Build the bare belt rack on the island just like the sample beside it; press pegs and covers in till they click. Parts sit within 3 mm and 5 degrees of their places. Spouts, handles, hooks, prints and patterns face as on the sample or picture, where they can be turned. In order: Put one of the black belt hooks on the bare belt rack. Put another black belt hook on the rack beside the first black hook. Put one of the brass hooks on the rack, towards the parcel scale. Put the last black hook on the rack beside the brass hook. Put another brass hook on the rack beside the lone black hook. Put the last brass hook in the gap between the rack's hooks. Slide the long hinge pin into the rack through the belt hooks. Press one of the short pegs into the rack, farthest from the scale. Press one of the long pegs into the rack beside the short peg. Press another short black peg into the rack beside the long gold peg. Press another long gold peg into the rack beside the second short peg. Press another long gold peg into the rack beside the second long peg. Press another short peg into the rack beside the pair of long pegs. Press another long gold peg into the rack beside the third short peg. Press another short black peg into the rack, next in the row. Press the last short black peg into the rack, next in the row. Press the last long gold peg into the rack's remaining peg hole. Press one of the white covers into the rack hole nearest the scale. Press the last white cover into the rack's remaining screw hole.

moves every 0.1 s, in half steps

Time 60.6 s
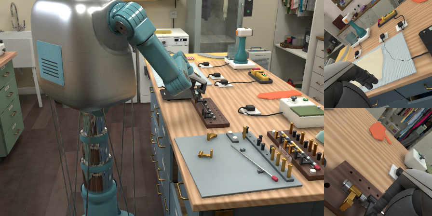C521 R546639639499600500600501508000t516534625i517551625m507545563e516595563 L448601727500600500415500448096t515512623i521394624m504394625e358536702

R500518500
R500518500
R500516500
R500510500
hold
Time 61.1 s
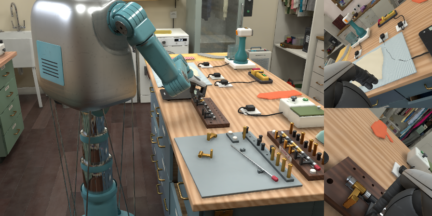C521 R546643639499600500600501509000t516534625i517551625m507545563e515596563 L448601727500600500415500448096t515512623i521394624m504394625e358536702

hold
Rt502509498i501496499
Rt500501500i500501500
Rt500499500
Rt500498499i499501500
Rt500498500i499503501
Rt500498499i499504501
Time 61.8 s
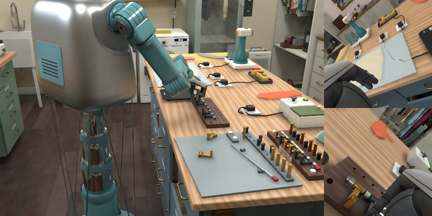C521 R546644639499600500600501509003t515530625i517551626m507545563e515596563 L448601727500600500415500448096t515512623i521394624m504394625e358536702

Rt500494499i498514500m500499504
Rt500493500i498514500m500498507
Rt500497500i499510499m500499508
Rt500501500i500504499
R500488500t500501500i500502500m499500505
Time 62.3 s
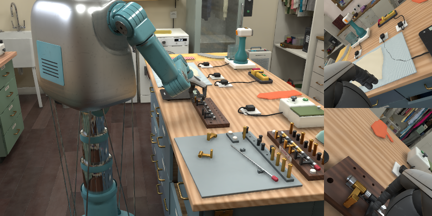C521 R546644639499600500600501509014t515526624i515565625m507544571e515596563 L448601727500600500415500448096t515512623i521394624m504394625e358536702

R500468497t500502500m499500502
R504448483500496500500i500501500m500500502
R509434463500490500500e533484460
R513436436500484500500
R517454414500478500500
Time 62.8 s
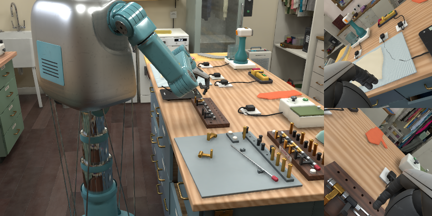C521 R548629629500600500598500517013t515527624i515566625m507543574e521593554 L448601727500600500415500448096t515512623i521394624m504394625e358536702

R520474399499474502500
R520490392499474502500
R517498389500472500500
R512500389500472500500e515416361
R508500388500472500500e515388368
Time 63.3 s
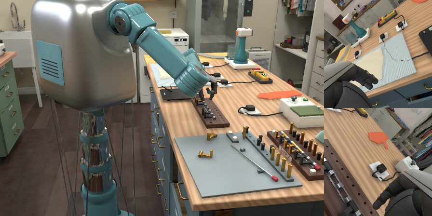C521 R552627599500600500591500542013t515527624i515566625m507543574e526580519 L448601727500600500415500448096t515512623i521394624m504394625e358536702

R506498387500472500500e514358383
R500498392500474500500e519332411
R495498406500476500500e533312460
R491500415500478500500e540312509 Le499500502
R487504410500476500500e526336528
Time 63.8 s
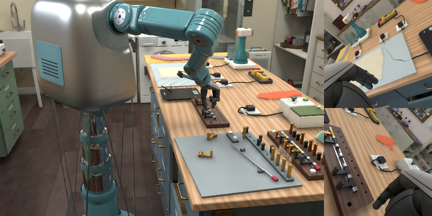C521 R551627576501600500580499560013t515527624i515566625m507543574e533535502 L448601727500600500415500448096t515512623i521394624m504394625e358536702

R488508396499474502500e502380518
R486522395499476502500
R487536405499478502500
R489546436499484502500
R495546469
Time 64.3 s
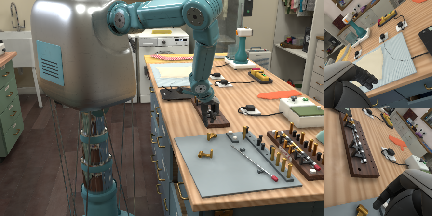C521 R548635551500600500566500576013t515527624i515566625m507543574e531521501 L448601727500600500415500448096t515512623i521394624m504394625e358536702

R497530490
R500512497
hold
R500500500500498500500
hold
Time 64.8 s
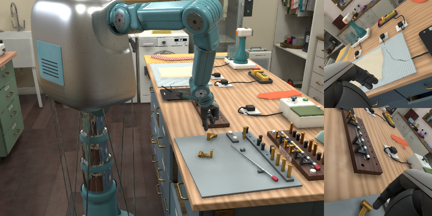C521 R548638550500600500565500576013t515527624i515566625m507543574e531525500 L448601727500600500415500448096t515512623i521394624m504394625e358536702

hold
R500516500
R500534500
R500542500
R502538501
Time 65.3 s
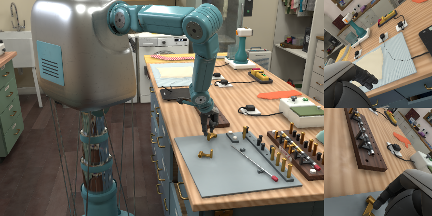C521 R548645550500600500565500576013t515527624i515566625m507543574e531531499 L448601727500600500415500448096t515512623i521394624m504394625e358536702

R500522500
hold
R500500500
Rt500503500i500497500
Rt500505500i500495500
Rt500505500i500495500
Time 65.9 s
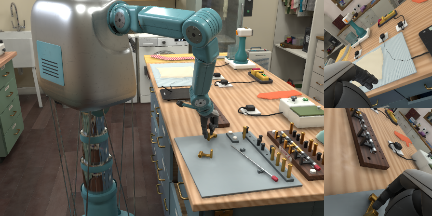C521 R548646550500600500565500576009t515529624i515564626m507543574e531534499 L448601727500600500415500448096t515512623i521394624m504394625e358536702

Rt500504500i500495500
Rt500504500i501495500
Rt500504500i501495500
Rt500504500i501495500
Rt499504500i500495500
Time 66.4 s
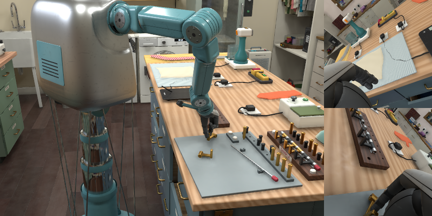C521 R548646550500600500565500576000t515535624i516557626m507543574e531534499 L448601727500600500415500448096t515512623i521394624m504394625e358536702

Rt500501500i500498500
Rt501505498i501494498
Rt501510496i502490495m500500497
Rt501513495i502487494
Ri502488495m500500497
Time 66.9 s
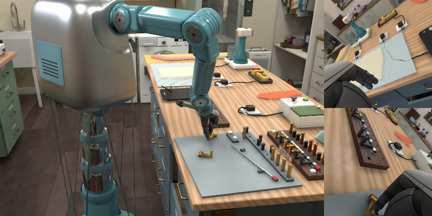C521 R548646550500600500565500576000t515537624i516555625m507544572e531534499 L448601727500600500415500448096t515512623i521394624m504394625e358536702

Rt501513496m500500497
Rm500500497
Rm500500497
hold
R500496500t502512496m500500497
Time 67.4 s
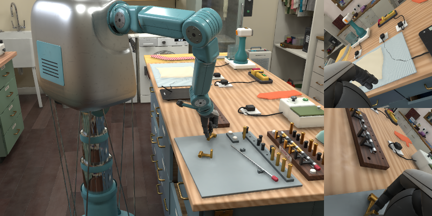C521 R548646550500600500565500576000t515537624i516555625m507544568e531534499 L448601727500600500415500448096t515512623i521394624m504394625e358536702

R500482500
R502462504500502500500
R504438515500504500500m500501497
R505424531500508500500
R510432556500514500500
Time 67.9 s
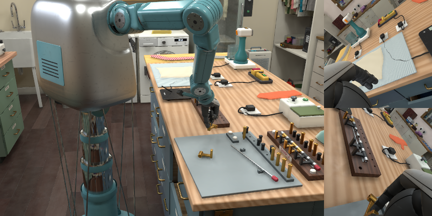C521 R549634554500600500567500574000t515537624i516555625m507545563e531523501 L448601727500600500415500448096t515512623i521394624m504394625e358536702

R512448577500520500500
R515470594500524500500
R514486601501528498500
R512496597501528498500
R510498593500528500500
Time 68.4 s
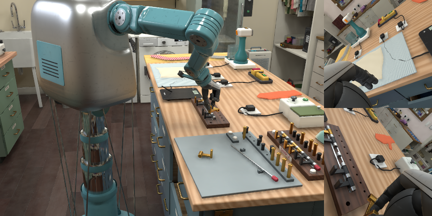C521 R552627575501600500581499559000t515537624i516555625m507545563e532540501 L448601727500600500415500448096t515512623i521394624m504394625e358536702

R505500597500528500500
R497500605500528500500
R490500608500528500500
R485500607500528500500
R482504605501528498500
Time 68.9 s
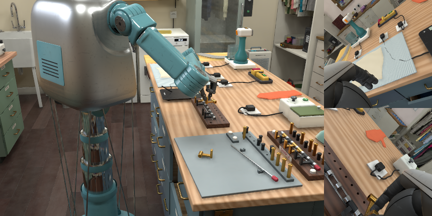C521 R552627605499600500594501534000t515537624i516555625m507545563e526583523 L448601727500600500415500448096t515512623i521394624m504394625e358536702

R479508603501528498500e485560632
R477522594500524500500e480542618
R480536584500522500500e473532601
R485544556501516498500
R493544527
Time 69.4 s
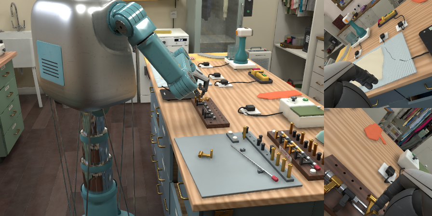C521 R547634628500600500599500513000t515537624i516555625m507545563e520594552 L448601727500600500415500448096t515512623i521394624m504394625e358536702

R500528507
R500512500500500500500
hold
hold
R500500500500504500500
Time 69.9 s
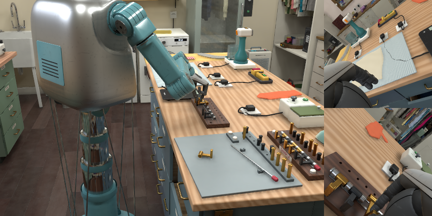C521 R546637629500600500599500512000t515537624i516555625m507545563e518595552 L448601727500600500415500448096t515512623i521394624m504394625e358536702

R501504498500508500500
R500508500500508500500
R500512500
R500516500
R500518500
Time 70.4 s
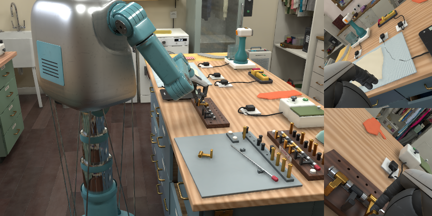C521 R547640629500600500600500508000t515537624i516555625m507545563e517596554 L448601727500600500415500448096t515512623i521394624m504394625e358536702

R500518500
R500518500
hold
hold
R500500500
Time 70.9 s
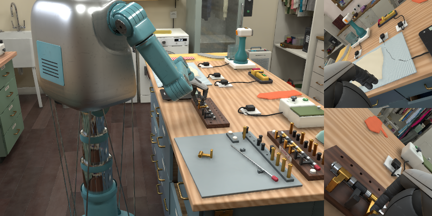C521 R547643629500600500600500508000t515537624i516555625m507545563e516597554 L448601727500600500415500448096t515512623i521394624m504394625e358536702

hold
Rt502509497i501491497
Rt501503499i501497499
Rt500499500i500501500
Rt500499500i500501500
Rt500498500i500502500
Rt500498500i500502500
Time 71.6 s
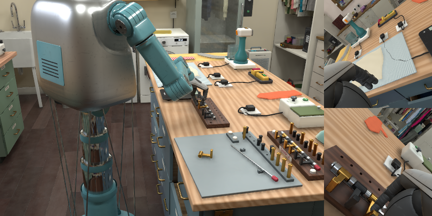C521 R547643629500600500600500508001t515535624i516557625m507545563e516597553 L448601727500600500415500448096t515512623i521394624m504394625e358536702

Rt500494500i499506500m500500502
Rt500495500i499506500
Rm500499507
Rm500499504
R500498500t500498500i499503500m500498505
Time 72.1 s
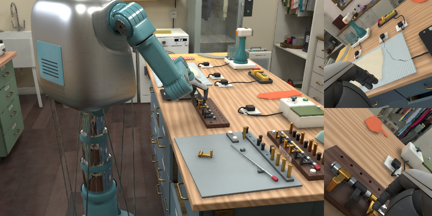C521 R547643629500600500600500508009t515530624i516564625m507544569e516597553 L448601727500600500415500448096t515512623i521394624m504394625e358536702

R501482498t500497500m500499504
R503462492t500498500i500502500
R511444474500502500500m499500502
R519438452500504500500m499501502e528480464
R526448432500506500500
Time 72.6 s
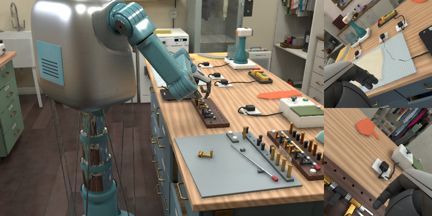C521 R549631622500600500600500506012t515528624i515566625m506543573e520594549 L448601727500600500415500448096t515512623i521394624m504394625e358536702

R533462418499508502500
R536476408499510502500
R538486404500510500500m500500501
R538496402500508500500e509462408
R534500399498508499500e507452407
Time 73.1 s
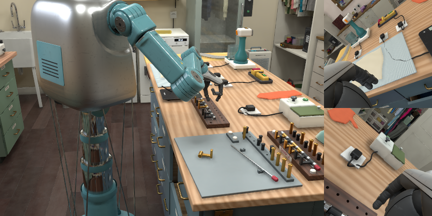C521 R559627596500600500600500498012t515528624i515566625m506543574e523587527 L448601727500600500415500448096t515512623i521394624m504394625e358536702

R528500398498510499500
R522500396500510500500
R513500394500510500500
R506500394500510500500
R498500406499510502500e500404431
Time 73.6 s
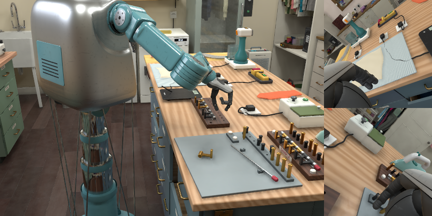C521 R563627571500600500599500489012t515528624i515566625m506543574e522568502 L448601727500600500415500448096t515512623i521394624m504394625e358536702

R492500421499508502500e497416449
R486502429500506500500e467458450
R478504416500508500500e425496440
R473502400497510500500e387522435
R467500394497510500500e358538444
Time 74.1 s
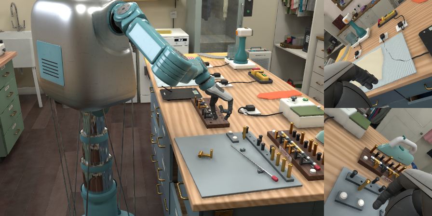C521 R559627549500600501598501482012t515528624i515566625m506543574e508560486 L448601727500600500415500448096t515512623i521394624m504394625e358536702

R463502396498510499500e345542459
R462508402498510499500e347538478
R462516405498508499500e357532497
R465528411500508500500e371536516
R470538425500508500500e393540530
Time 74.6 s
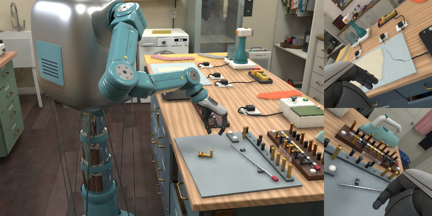C521 R548631520500600501596500474012t515528624i515566625m506543574e469569482 L448601727500600500415500448096t515512623i521394624m504394625e358536702

R479544453e429542535
R491540479e461538531
R497524493e485524518
R500508500
hold
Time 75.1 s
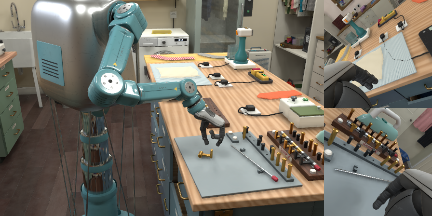C521 R546638516500600500596500473012t515528624i516566625m506543574e458577488 L448601727500600500415500448096t515512623i521394624m504394625e358536702

hold
R500516500500502500500
R501534498500504500500
R500542500500504500500
R500538500
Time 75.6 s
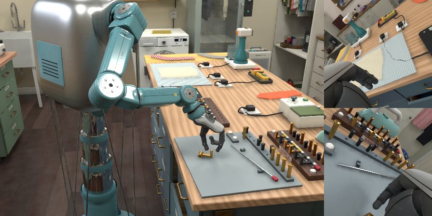C521 R546643516500600500596500471012t515528624i515566625m506543574e458580491 L448601727500600500415500448096t515512623i521394624m504394625e358536702

R500522500
R500506500
hold
R500500500t500502500i500497500
Rt500504500i500495500
Ri500495500
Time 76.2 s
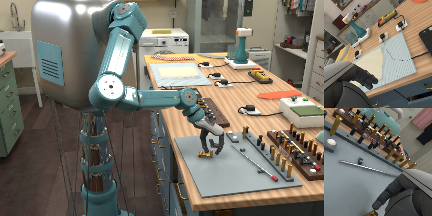C521 R546646516500600500596500470009t515529624i516564626m506543574e458581492 L448601727500600500415500448096t515512623i521394624m504394625e358536702

Rt500504500i500495500
Rt500503500i500495500
Rt500503500i500494500
Rt500503500i501494500
Rt500504500i501494500
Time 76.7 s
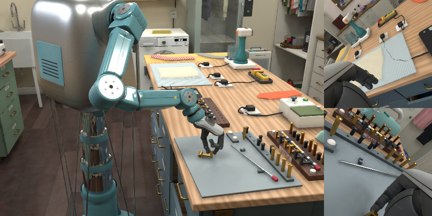C521 R546646516500600500596500470001t515534624i516556626m506543574e458581492 L448601727500600500415500448096t515512623i521394624m504394625e358536702

Rt500504500i501494499
Rt500502499
Rt501507497i502491496m500500497
Rt501513495i502487494
Ri502488495m500500497
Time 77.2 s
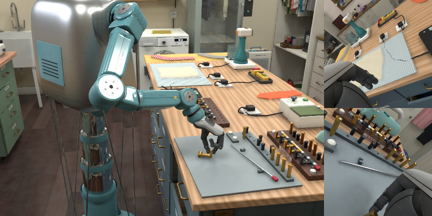C521 R546646516500600500596500470000t515535624i517553625m506543572e458581492 L448601727500600500415500448096t515512623i521394624m504394625e358536702

Rt501513496m500500497
Rm500500497
R500500500m500500497
hold
R500496500t502512496m500500497
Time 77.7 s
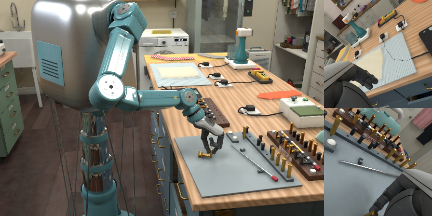C521 R546646516500600500596500470000t515536624i517553625m506543568e458581492 L448601727500600500415500448096t515512623i521394624m504394625e358536702

R500478500
R500458503500496500500m500500497
R502438514500486500500e502478484
R500430524500476500500m500501498e497484490
R500440532500470500500e496492495
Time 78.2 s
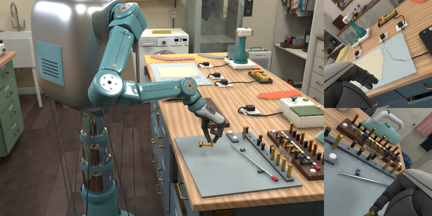C521 R547634519500600500598500480000t515536624i517553625m506544564e458578489 L448601727500600500415500448096t515512623i521394624m504394625e358536702

R497460535500466500500e501494496
R499474536500464500500e505496496
R501482537500462500500e508498499
R502488538500462500500e510506503
R501492537500462500500e509514509
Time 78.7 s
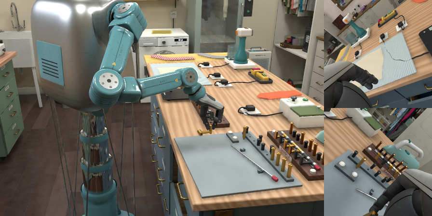C521 R546627528500600500599500513000t515536624i517553625m506545564e459577489 L448601727500600500415500448096t515512623i521394624m504394625e358536702

R499496539502462501500e509518511
R499498539502462501500e518508503
R499500539500462500500
R502500538500462500500
R501500537500462500500e538486485
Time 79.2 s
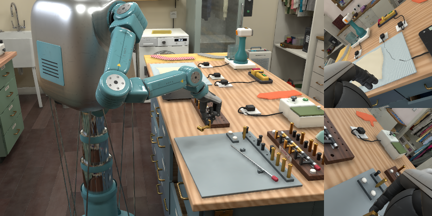C521 R546627538500600500590500544000t515536624i517553625m506545564e465578488 L448601727500600500415500448096t515512623i521394624m504394625e358536702

R499500539500462500500e531500498
R499500539500462500500e536500498
R499500539500462500500e545490492
R499500539502462501500e550484489
R501498537502462501500e553482491
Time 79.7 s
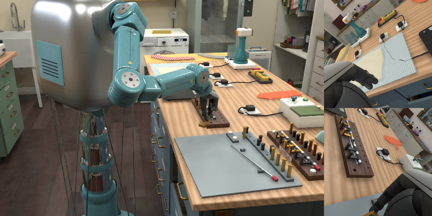C521 R546627549500600500566500575000t515536624i517553625m506545564e475576486 L448601727500600500415500448096t515512623i521394624m504394625e358536702

R501500537500462500500e555484495
R499500539500460500500t503512496m500501499e556486498
R501498540500462500500
R502498538500462500500
R501500537500462500500
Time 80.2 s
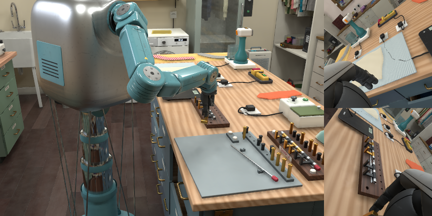C521 R547627559500600500539500592000t516536624i517553625m506545563e491572486 L448601727500600500415500448096t515512623i521394624m504394625e358536702

R499500539500462500500
R499498539502462501500
R499498539502462501500
R501500537500462500500
R501500537500462500500
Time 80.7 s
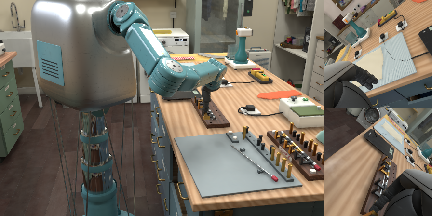C521 R547627570500600500500500600000t516536624i517553625m506546563e507568490 L448601727500600500415500448096t515512623i521394624m504394625e358536702

R499500539500462500500
R501500540500462500500
R501498540500462500500
R501498537500462500500
R501500537500462500500
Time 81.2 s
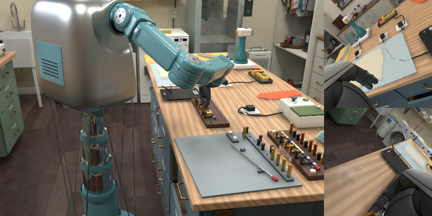C521 R547627580500600500465500594000t516536624i517553625m506546563e521567500 L448601727500600500415500448096t515512623i521394624m504394625e358536702

R499500539500462500500
R498498540500462500500
R501498540500462500500
R501498540500462500500
R499498539500462500500
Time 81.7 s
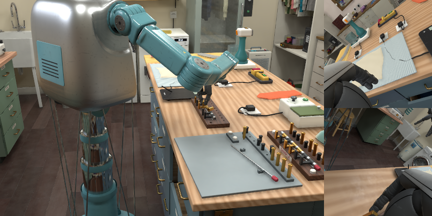C521 R547627590500600500437500578000t516536624i517553625m506546563e529574515 L448601727500600500415500448096t515512623i521394624m504394625e358536702

R499500539500462500500
R501500540500462500500
R501500540500462500500
R499498539500462500500e519502567
R499500539500462500500
